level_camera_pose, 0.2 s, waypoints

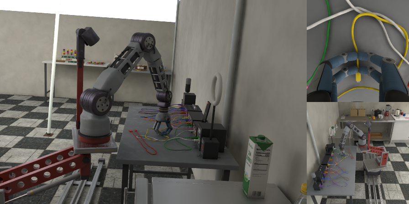R 99 614 1836, 2 100 -7, -94 0 -34, 0, tips 19 -7 131, 18 6 132, -18 8 131, -18 -9 131. Base. Camera 1420, 1 21 98, 100 -7 0
R525654709502600493406500466000t500500500i500500500m500500500r500500500 B500500500

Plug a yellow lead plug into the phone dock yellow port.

R526653707502600491405499469000t500512492i500482486m500483489r500517490
